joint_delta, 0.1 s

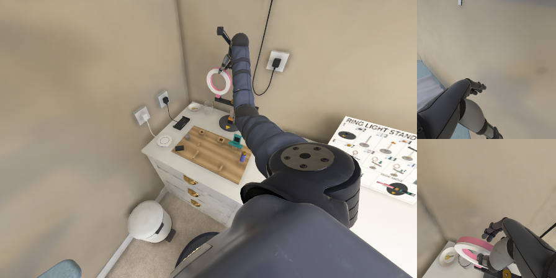R joints 58 34 21 61 1 -79 43, 653 -645 366, 48 18 -86, 31 -95 -2, 33, tips 15 22 125, 24 70 126, 6 70 125, -10 41 59, -22 41 53. L joints 72 117 -68 135 45 -53 133, 428 500 429, 76 -21 -61, -26 -96 0, 96, tips 15 12 123, 21 -106 124, 4 -106 125, -13 -107 122, -28 -104 102. Torso joints 796. Base. Head -42 49. Camera 108 -52 704, 48 -43 -76, -67 -74 0

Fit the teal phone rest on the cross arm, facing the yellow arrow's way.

R500500500500500500500501t500499500i500501500m500501500r500499505l501499504 Lt500500500 B500500500
